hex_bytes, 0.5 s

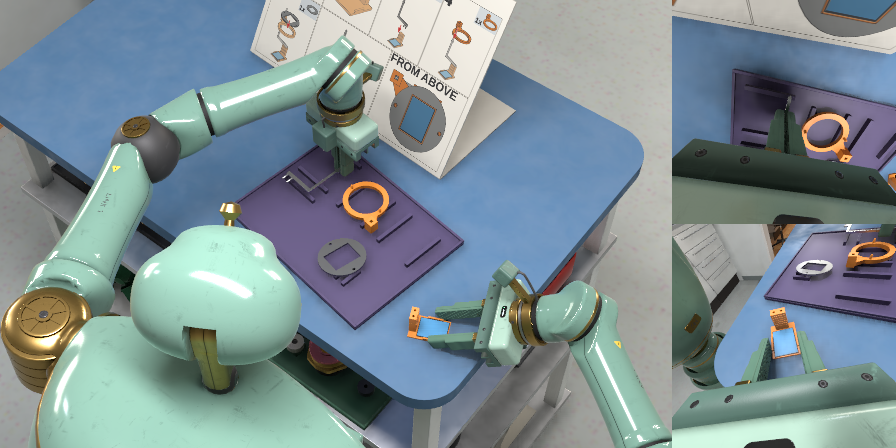R 110 1347 812, -83 50 24, 27 -1 96, 37. L -26 1331 1095, 1 100 -1, 67 -1 -74, 3. Base. Camera 1363, -2 80 59, 100 3 0

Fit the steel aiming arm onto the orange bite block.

800800800800800800C3F73298255F59F9C69DDFF9800800800
